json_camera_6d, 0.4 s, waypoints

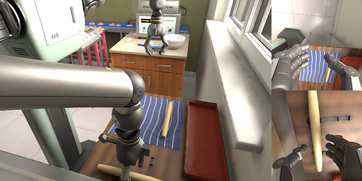R -15 252 536, 2 83 56, 29 -54 79, 43, tips 0 -31 145, 23 29 146, 0 29 147, -23 29 147. L 107 -209 904, 3 83 55, 96 13 -25, 34, tips 0 27 145, 23 -25 147, 0 -25 147, -23 -25 147. Base. Camera 557, -2 -83 -55
{"right": {"position": [-0.015, 0.252, 0.536], "rotation": [-0.958, -0.146, 0.249, 0.288, -0.537, 0.793], "gripper": 0.043, "thumb": [0.000, -0.031, 0.145], "index": [0.023, 0.029, 0.146], "middle": [0.000, 0.029, 0.147], "ring": [-0.023, 0.029, 0.147]}, "left": {"position": [0.107, -0.209, 0.904], "rotation": [0.279, -0.539, 0.795, 0.960, 0.133, -0.247], "gripper": 0.034, "thumb": [0.000, 0.027, 0.145], "index": [0.023, -0.025, 0.147], "middle": [0.000, -0.025, 0.147], "ring": [-0.023, -0.025, 0.147]}, "base": [0.000, 0.000, 0.000]}

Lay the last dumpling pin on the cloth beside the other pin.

{"right": {"position": [-0.014, 0.274, 0.553], "rotation": [-0.957, -0.146, 0.249, 0.288, -0.537, 0.793], "gripper": 0.028, "thumb": [0.000, -0.024, 0.145], "index": [0.023, 0.021, 0.146], "middle": [0.000, 0.021, 0.147], "ring": [-0.023, 0.021, 0.147]}, "left": {"position": [0.107, -0.209, 0.904], "rotation": [0.279, -0.538, 0.795, 0.960, 0.133, -0.247], "gripper": 0.034, "thumb": [0.000, 0.027, 0.145], "index": [0.023, -0.025, 0.146], "middle": [0.000, -0.025, 0.146], "ring": [-0.023, -0.025, 0.146]}, "base": [0.000, 0.000, 0.000]}
